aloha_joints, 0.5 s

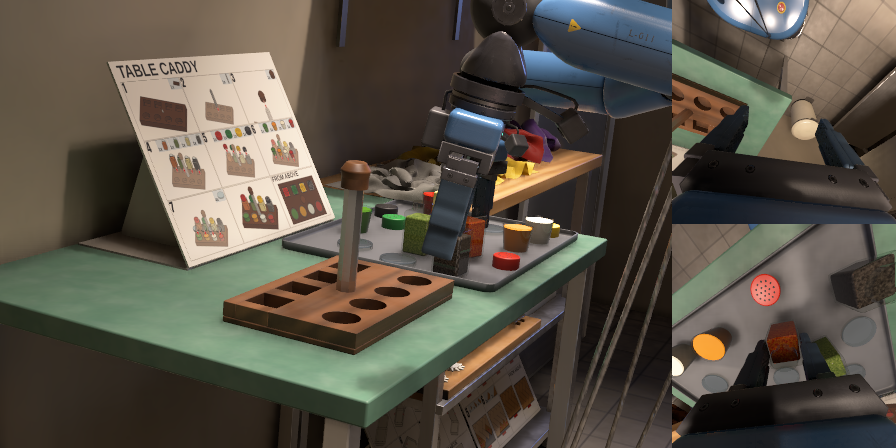R joints 25 -8 96 0 -88 4, 357 -343 60, 0 0 -100, 48 88 0, 44. L joints 6 -33 134 0 -91 0, 267 238 174, 17 3 -98, -12 99 0, 94. Torso joints 830. Base. Camera 46 1284 422, 30 -93 -23, -94 -32 8
[0.113, -0.585, 2.344, -0.005, -1.585, 0.009, 1.00, 0.430, -0.137, 1.679, -0.001, -1.536, 0.071, 0.47, 0.830, 0.000, 0.000, 0.000]

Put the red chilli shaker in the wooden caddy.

[0.115, -0.585, 2.344, -0.005, -1.584, 0.007, 1.00, 0.429, -0.143, 1.738, -0.001, -1.588, 0.071, 0.39, 0.830, 0.000, 0.000, 0.000]
